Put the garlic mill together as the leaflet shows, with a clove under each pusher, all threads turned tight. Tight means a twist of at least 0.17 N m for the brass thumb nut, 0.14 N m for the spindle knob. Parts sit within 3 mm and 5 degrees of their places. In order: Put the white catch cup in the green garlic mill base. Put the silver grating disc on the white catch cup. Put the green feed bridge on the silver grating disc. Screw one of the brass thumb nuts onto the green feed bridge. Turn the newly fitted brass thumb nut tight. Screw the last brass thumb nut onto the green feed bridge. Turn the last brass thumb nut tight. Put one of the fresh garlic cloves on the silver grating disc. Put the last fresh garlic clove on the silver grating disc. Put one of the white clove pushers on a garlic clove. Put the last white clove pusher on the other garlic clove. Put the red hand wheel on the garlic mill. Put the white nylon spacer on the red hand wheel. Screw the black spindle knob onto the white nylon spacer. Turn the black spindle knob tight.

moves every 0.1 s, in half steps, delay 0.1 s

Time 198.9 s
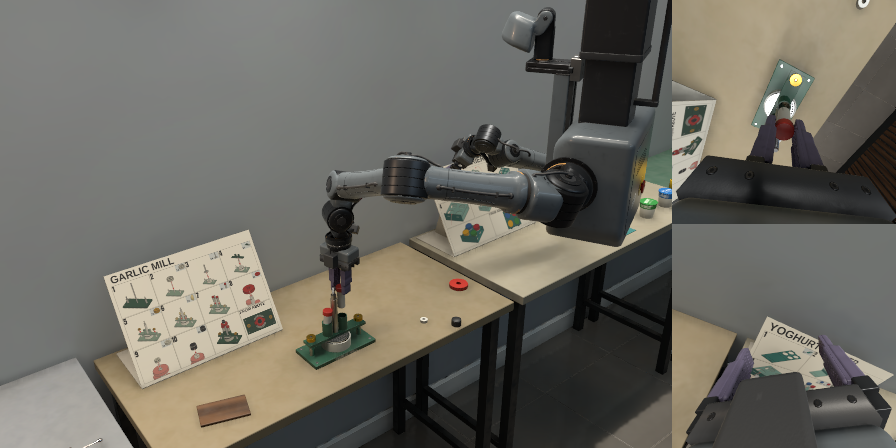C526 R586699777459558570545446571094e686705762 L496736637500600500578500438025e534635581

L500510500
hold
hold
hold
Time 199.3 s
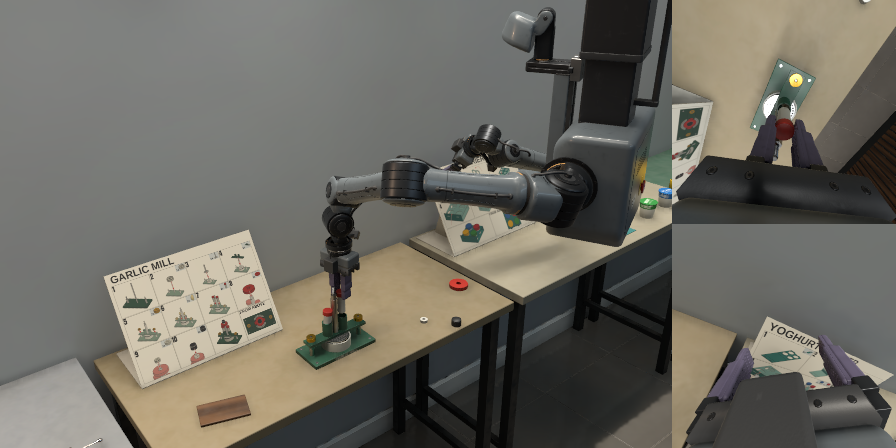C526 R586699777459558570545446571094e686705762 L496739637500600500578500437025e533637581

hold
hold
L500510500
L500520500
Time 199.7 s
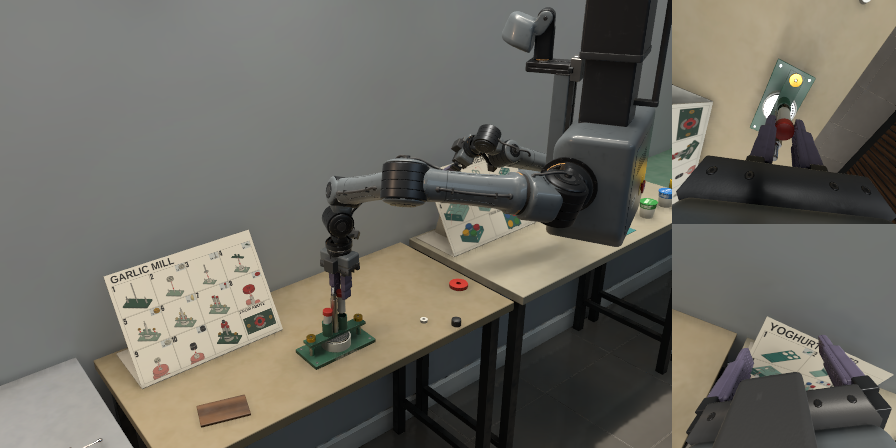C526 R586699777459558570545446571094e686705762 L496739637500600500578500437025e533637581

L500520500
L499514501
L500508500
hold
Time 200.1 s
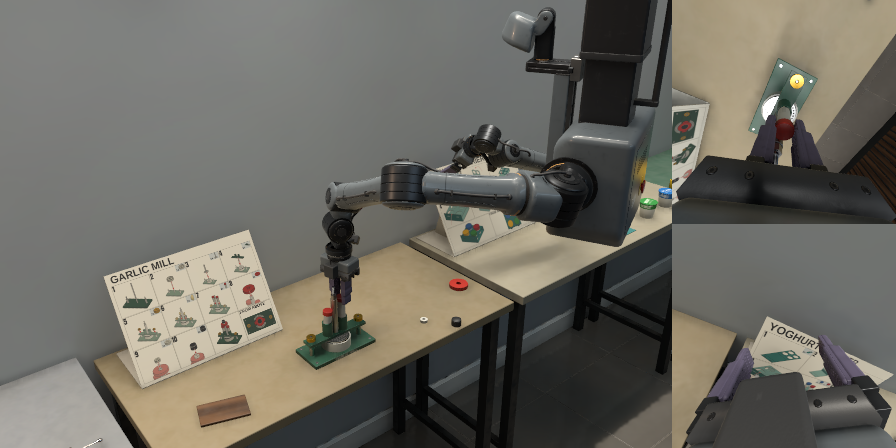C526 R586699777459558570545446571094e686705762 L496743637500600500578500437025e533639582

L500500500
hold
hold
hold
